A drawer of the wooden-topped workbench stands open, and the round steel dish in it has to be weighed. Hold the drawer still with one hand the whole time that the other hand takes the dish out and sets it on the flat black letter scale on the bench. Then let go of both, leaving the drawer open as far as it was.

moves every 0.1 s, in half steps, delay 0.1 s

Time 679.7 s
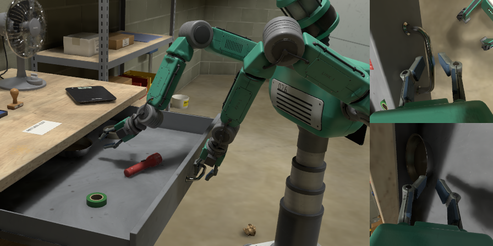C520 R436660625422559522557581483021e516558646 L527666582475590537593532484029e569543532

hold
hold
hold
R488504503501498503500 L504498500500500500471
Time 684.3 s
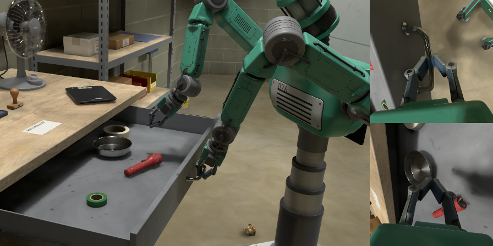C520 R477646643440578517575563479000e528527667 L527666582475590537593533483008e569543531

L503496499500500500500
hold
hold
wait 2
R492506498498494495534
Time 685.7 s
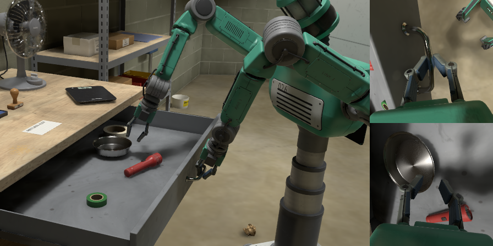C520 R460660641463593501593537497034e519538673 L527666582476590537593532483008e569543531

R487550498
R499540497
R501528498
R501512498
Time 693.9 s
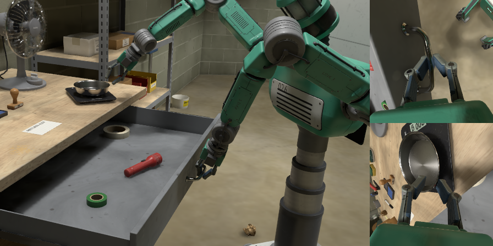C520 R431617693437578500578563499024e534528712 L527666582476590537593532482008e569543531

hold
hold
R508486497500500500540 L503498499500500500521
R515476496500500500540
R524466496500500500540
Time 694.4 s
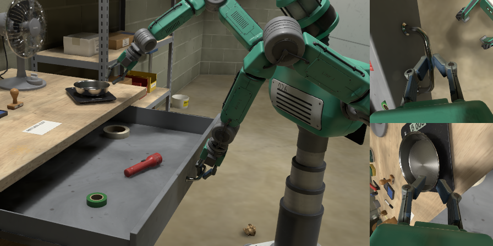C520 R431615693438578500578562499024e536527713 L527666582476590537593532482008e569543531

R529462494500500500540
R535462492500500500540
R537464493500500500540e527482509 L501494498
R541468493500500500540e527482509 L505482494
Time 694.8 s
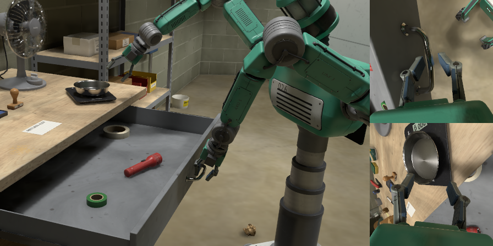C520 R437609692437578500578563499064e540524714 L527666582476590537593532482029e569543531

R544472492500500500540e529480505 L509466486
R546478491500500500529e529480500 L512444479499500497500
R548482492e528480498 L511426472498500495500
R549484490e527480495 L508416470498502490500
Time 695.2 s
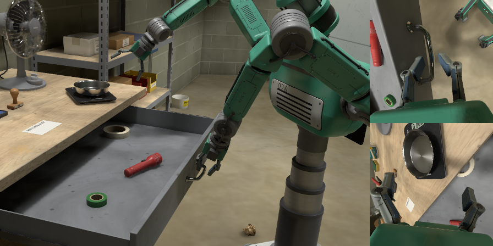C520 R447604691437578500578563499115e550517714 L529656578478590536594530482029e575535526

R548486492e528480493 L502416472496504485500
R544490492e523484493 L496426476497504483500
R537492493e518488495 L497438479498502486500
R528494493e512494499 L498452486498502490500
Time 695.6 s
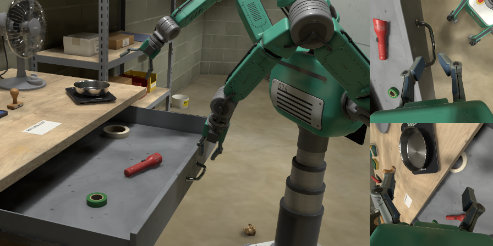C520 R455602690437578500578563499115e555513712 L529642573487593535596521480029e581529521

R520494496e507496499 L499464488497502492500
R513496500e502500501 L501480494
Re496502503
hold
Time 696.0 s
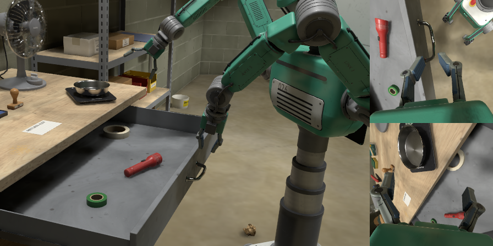C520 R458602689437578500578563499115e558511711 L528636571492594534596516478029e585527518

hold
hold
hold
hold
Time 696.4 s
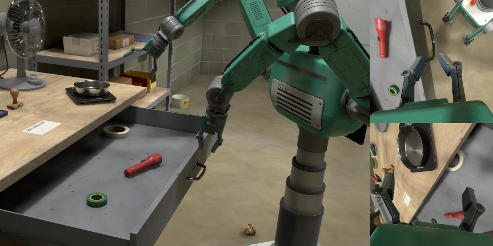C520 R458602689438578500578562499115e558511712 L528636571492594534596516478029e585527518

hold
hold
hold
hold
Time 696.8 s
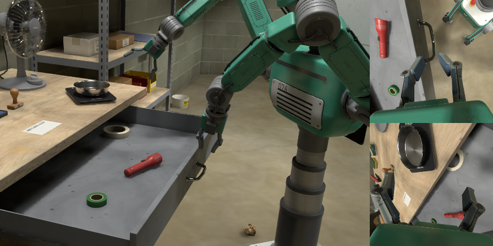C520 R458602689438578500578562499115e558511712 L528636571492594534596516478029e585527518

done
